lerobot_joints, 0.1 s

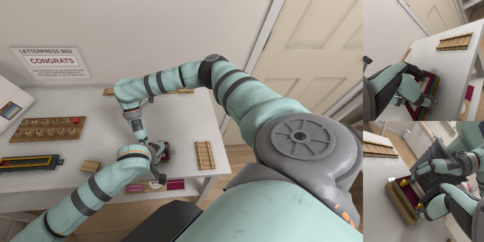R joints 71 45 -83 80 147 -101 -86, 408 -165 866, 0 0 -100, -94 34 0, 8, tips 11 30 103, 16 52 105, 3 49 104. L joints 49 4 -68 97 47 -81 53, 320 -174 863, 2 -2 -100, -49 87 -2, 52, tips 13 -7 104, 18 -72 105, 4 -72 105. Torso joints 293. Base. Head -40 49. Camera 91 -51 1415, 45 -42 -79, -64 -77 5
{"right_j1.pos": 70.5, "right_j2.pos": 45.1, "right_j3.pos": -82.7, "right_j4.pos": 80.5, "right_j5.pos": 146.9, "right_j6.pos": -101.2, "right_j7.pos": -86.0, "right_grip.pos": 10, "right_thumb_x.pos": 11.2, "right_thumb_y.pos": 29.6, "right_thumb_z.pos": 103.5, "right_index_x.pos": 16.4, "right_index_y.pos": 51.6, "right_index_z.pos": 104.8, "right_middle_x.pos": 3.3, "right_middle_y.pos": 49.3, "right_middle_z.pos": 103.8, "left_j1.pos": 48.7, "left_j2.pos": 4.3, "left_j3.pos": -68.3, "left_j4.pos": 97.1, "left_j5.pos": 47.4, "left_j6.pos": -81.3, "left_j7.pos": 53.4, "left_grip.pos": 65, "left_thumb_x.pos": 12.8, "left_thumb_y.pos": -6.8, "left_thumb_z.pos": 104.4, "left_index_x.pos": 17.8, "left_index_y.pos": -71.6, "left_index_z.pos": 104.9, "left_middle_x.pos": 3.5, "left_middle_y.pos": -71.9, "left_middle_z.pos": 105.5, "t1.pos": 292.8, "forward.pos": 0.0, "left.pos": 0.0, "turn_left.pos": 0.0, "pan.pos": -40.0, "tilt.pos": 48.7}

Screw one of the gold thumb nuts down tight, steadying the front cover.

{"right_j1.pos": 67.4, "right_j2.pos": 53.1, "right_j3.pos": -81.5, "right_j4.pos": 87.8, "right_j5.pos": 142.7, "right_j6.pos": -81.2, "right_j7.pos": -74.9, "right_grip.pos": 0, "right_thumb_x.pos": 16.2, "right_thumb_y.pos": 50.6, "right_thumb_z.pos": 94.5, "right_index_x.pos": 16.4, "right_index_y.pos": 35.6, "right_index_z.pos": 98.8, "right_middle_x.pos": 4.3, "right_middle_y.pos": 42.5, "right_middle_z.pos": 102.0, "left_j1.pos": 48.7, "left_j2.pos": 4.1, "left_j3.pos": -68.5, "left_j4.pos": 95.9, "left_j5.pos": 48.3, "left_j6.pos": -81.5, "left_j7.pos": 53.1, "left_grip.pos": 67, "left_thumb_x.pos": 12.9, "left_thumb_y.pos": -7.0, "left_thumb_z.pos": 104.4, "left_index_x.pos": 17.8, "left_index_y.pos": -71.8, "left_index_z.pos": 104.9, "left_middle_x.pos": 2.7, "left_middle_y.pos": -74.0, "left_middle_z.pos": 107.8, "t1.pos": 292.5, "forward.pos": 0.0, "left.pos": 0.0, "turn_left.pos": 0.0, "pan.pos": -39.9, "tilt.pos": 48.7}
